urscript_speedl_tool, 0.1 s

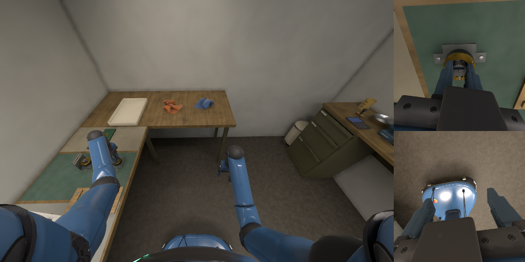R 178 741 350, 0 100 0, 100 0 -1, 94. L -531 745 455, 0 100 1, -20 1 -98, 23. Base. Camera 803, 0 72 69, 100 0 0

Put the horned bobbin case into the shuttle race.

speedl(in_tool([0.000, 0.000, 0.000, 0.00, 0.00, 0.00]), a=5) # right
rq_move(0) # right
speedl(in_tool([0.001, 0.004, 0.021, -0.04, 0.00, 0.00]), a=5) # left
rq_move(255) # left
set_base([0.000, 0.000, 0.00])
